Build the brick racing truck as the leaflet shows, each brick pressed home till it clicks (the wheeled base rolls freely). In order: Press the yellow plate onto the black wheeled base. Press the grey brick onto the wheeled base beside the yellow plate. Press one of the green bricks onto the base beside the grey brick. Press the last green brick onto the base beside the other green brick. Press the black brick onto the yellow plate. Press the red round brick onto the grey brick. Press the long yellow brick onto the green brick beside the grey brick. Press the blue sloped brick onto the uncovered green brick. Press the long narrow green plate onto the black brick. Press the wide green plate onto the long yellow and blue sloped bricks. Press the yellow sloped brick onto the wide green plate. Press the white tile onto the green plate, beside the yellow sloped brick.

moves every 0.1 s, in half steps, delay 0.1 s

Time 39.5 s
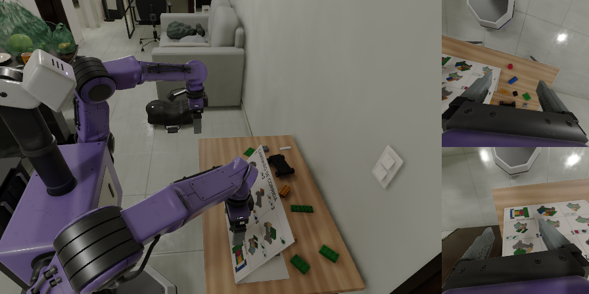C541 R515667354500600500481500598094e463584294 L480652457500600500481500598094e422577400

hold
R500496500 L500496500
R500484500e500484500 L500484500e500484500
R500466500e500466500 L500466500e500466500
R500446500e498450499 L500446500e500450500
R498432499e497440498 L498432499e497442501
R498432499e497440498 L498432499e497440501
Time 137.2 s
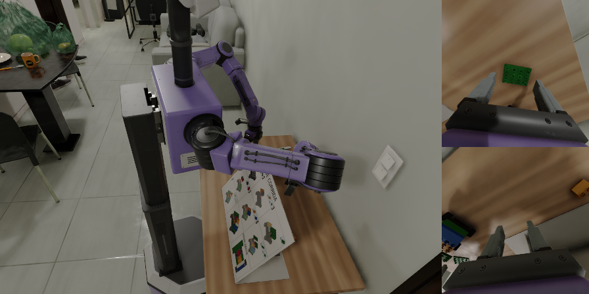C541 R578713419488599501493501400048e563611354 L547725507500600500561500580080e505618558

R498518335499428508500
R498522335497430509500e433524403
R499532344497432509500e436528417
R498542359495438507500e445532435
R498550393496454505500
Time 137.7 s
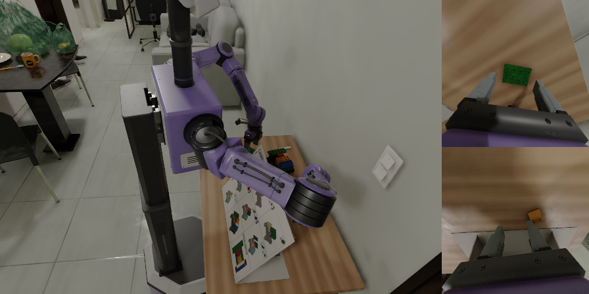C541 R578717392484599495533501406048e551615336 L547725507500600500561500580080e505618558

R499552432497472503500
R500542466497486501500
R500528487
hold
hold
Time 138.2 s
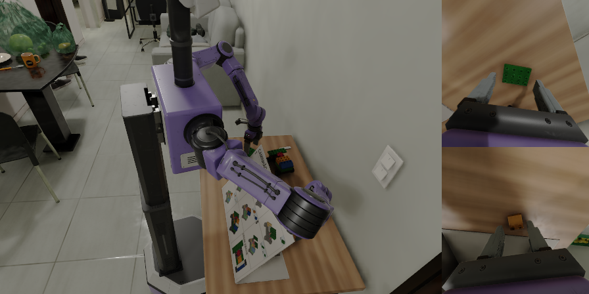C541 R578724384483598491545500411048e549618334 L547725507500600500561500580080e505618558

hold
hold
L499518502500498500500
L501538504
L500548506
L501546504e507532492
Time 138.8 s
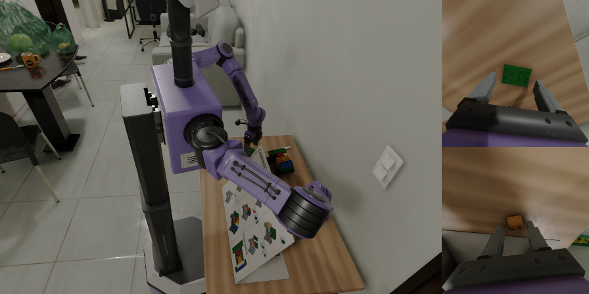C541 R578725384483598491545500411048e550618334 L547729507500600500560500580080e506620557

L499532502
hold
hold
L500502500
hold
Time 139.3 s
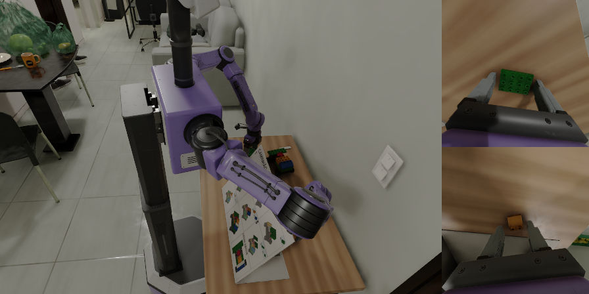C541 R578725384483598491545500411048e549618334 L547733508500600500560500580080e506623557

L500500500500500500471
hold
hold
hold
L500496500
L500478500
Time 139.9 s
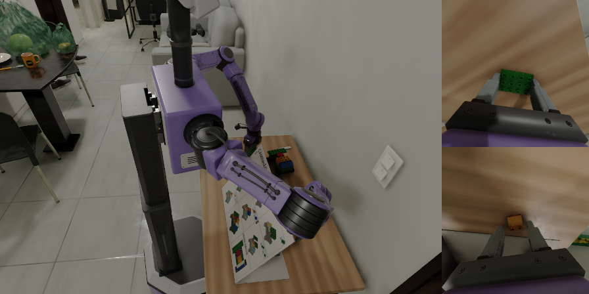C541 R578725384483598491545500411048e549618334 L547733508500600500560500580063e506623557

L503454499
L512420491500504500500e490456511
L525396479500512500500e497442503
L548392462500522500500e516448485
L570402442502534501500e539460463
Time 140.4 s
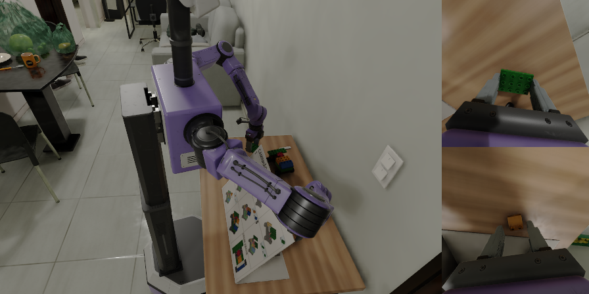C541 R578725384483598491545500411048e550618335 L551717504501600500565500576063e505616558

L589422426502542501500
L601438415500548500500
L607456409500550500500
L610468408498552499500e569518410
L608482407498550499500e568534401
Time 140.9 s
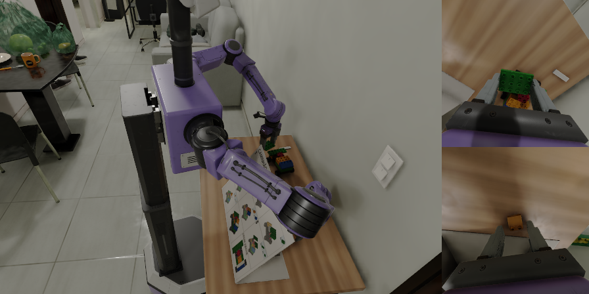C541 R578725384483598491545500411048e550618334 L568707490500600500584500555063e518613544

L603496414498548499500e558542404
L583514430498538499500e543544416
L558528453501526498500e530544434
L531534473501514498500
L514530490
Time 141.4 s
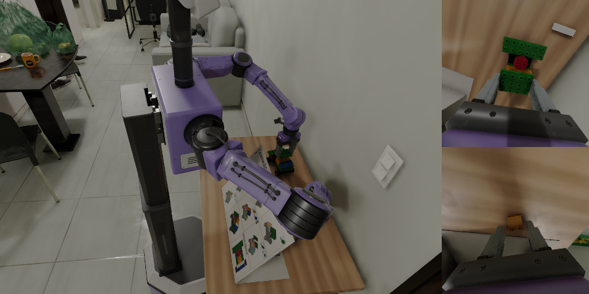C541 R578725383483598491545500411048e549618334 L583709478499600500594501534063e526621529

L503522497
L502514501
hold
hold
hold
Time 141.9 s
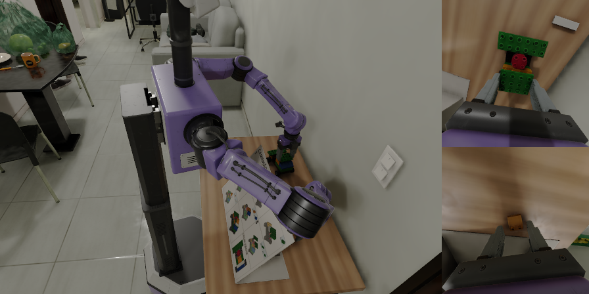C541 R578725384483598491545500411048e550618334 L584712477500600500595500533063e526623528

hold
L499502502
L500506500
L500510500
L500512500
L500512500
L499510502
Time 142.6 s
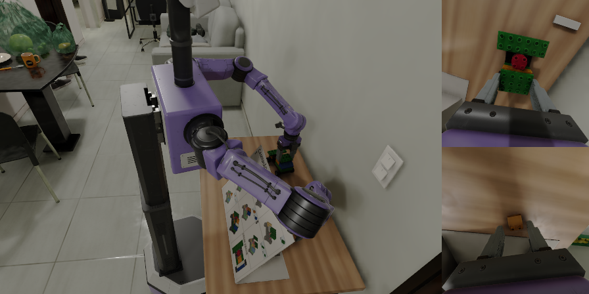C541 R578725384483598491545500411048e550618334 L584713477500600500594500533063e526624527

L500512500
L500516500
L500526500
L499538502
L499542504
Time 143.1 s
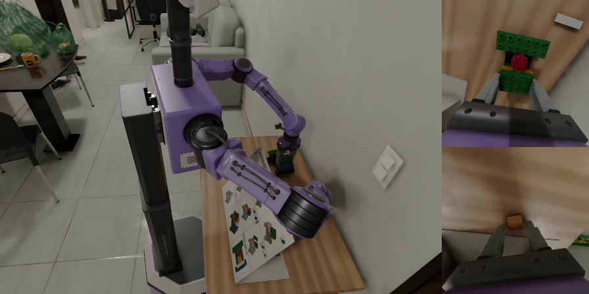C541 R577724383484598491545500411048e550618334 L584714477501600500594499533063e527625526

L498540506
L498526506
L498510506
L499504504e495502509
L499502504499500502500
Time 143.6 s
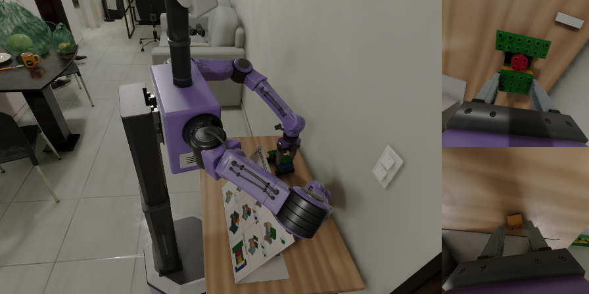C541 R577725383484598491545500411048e550618334 L584715477501600500594499533063e527624527

hold
hold
hold
hold
L500512500
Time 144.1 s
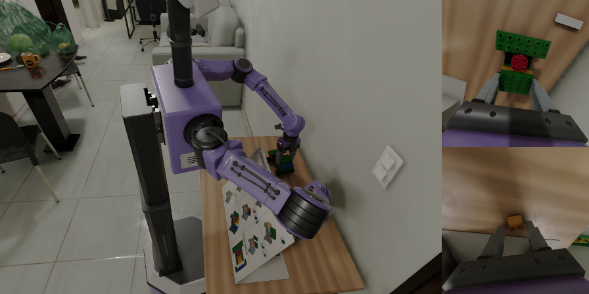C541 R578724384483598491545500411048e549618334 L584715477501600500595499533063e526625527

L500522500
L499530502
L499538502
L499542504
hold
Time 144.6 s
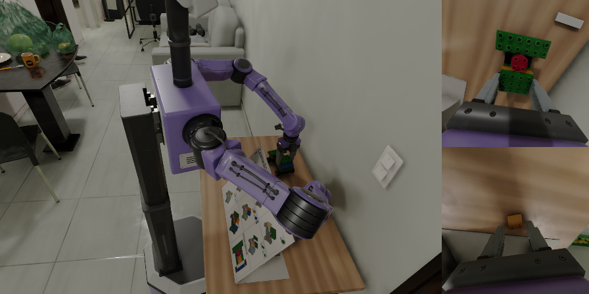C541 R577724383484598491545500411048e550618334 L584715477501600500595499533063e527625526

L498544506
L498540506
L498524506
L498506506
L498502506
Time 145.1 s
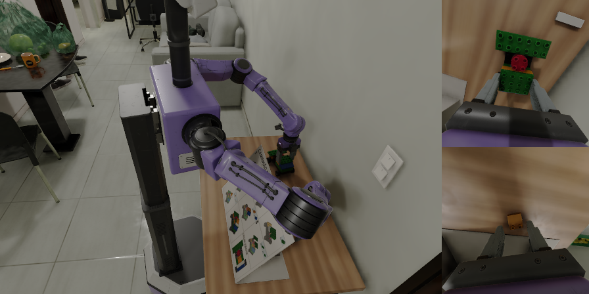C541 R577724383484598491545500411048e550618334 L584715477501600500595499533063e527625527

hold
L499502502
hold
hold
hold
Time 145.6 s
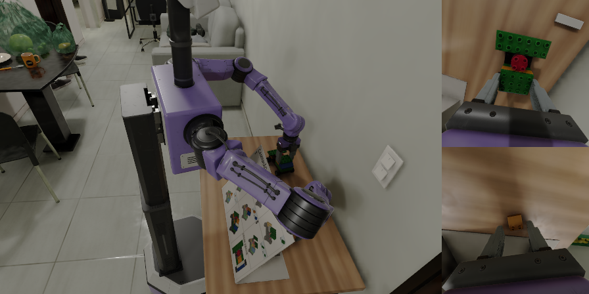C541 R578724384483598491545500411048e549618334 L584715477501600500595499533063e526624527

hold
hold
L499502502501500503511
hold
hold
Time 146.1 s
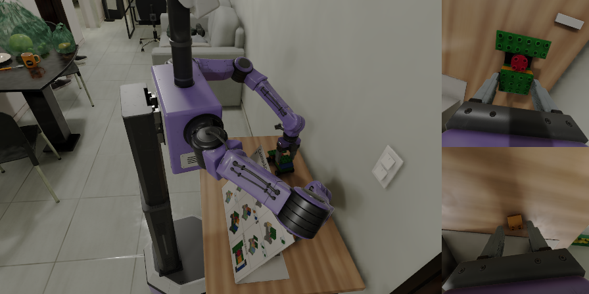C541 R578724384483598491545500411048e549618334 L584715477500600500595500533074e527625527

L500500500500500500500
L500494500
L500488500
L500478500e497494509
L500468500
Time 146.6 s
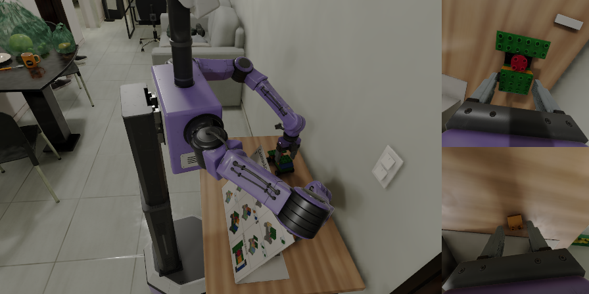C541 R578725384483598491545500411048e549618334 L584714477500600500595500533074e526624527

L500468500
hold
L498492499
hold
hold
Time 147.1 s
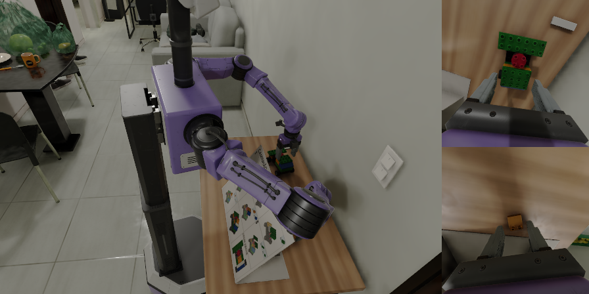C541 R578725384483598491545500411048e549618334 L584710477500600500595500533074e526622528

L500500500500500500460
L500500500500500500460
L500500500500500500460
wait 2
L500500500500500500460
L500500500500500500466
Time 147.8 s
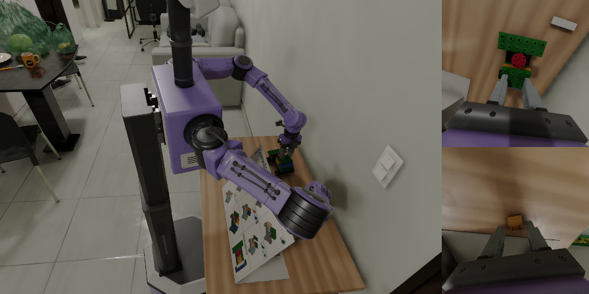C541 R578725384483598491545500411048e549618334 L584710477500600500595500533004e526622528

hold
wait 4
L499504502
L499508502
L499514502
L498518499
